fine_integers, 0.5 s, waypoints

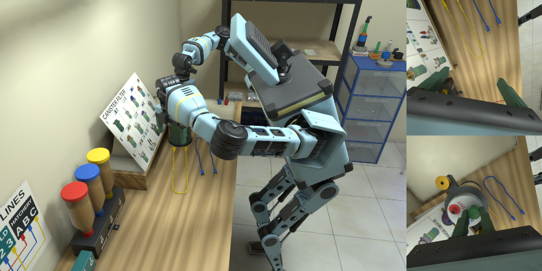R 483 -249 230, 0 0 -100, -88 48 0, 25. L 541 105 282, 0 0 -100, -73 69 0, 110. Base. Camera 510 1105 977, -7 -82 -57, -100 9 0
48281,-24899,22982,-16036,26936,27,2526,54098,10501,28187,12389,-28855,46,10980,0,0,0

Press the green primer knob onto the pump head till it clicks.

48302,-25005,22283,-16054,26988,39,1292,54122,10474,28179,12388,-28853,41,10980,-6,-11,-2
